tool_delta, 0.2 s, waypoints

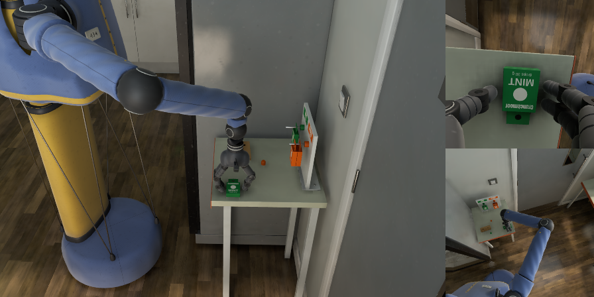R 47 1050 1220, -2 100 -2, -100 -2 2, 70, tips 0 -47 177, 15 45 178, -15 45 178. Base. Camera 1073, 0 58 81, 100 0 0

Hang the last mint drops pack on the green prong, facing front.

R499500502500500500501t500500500m500500500
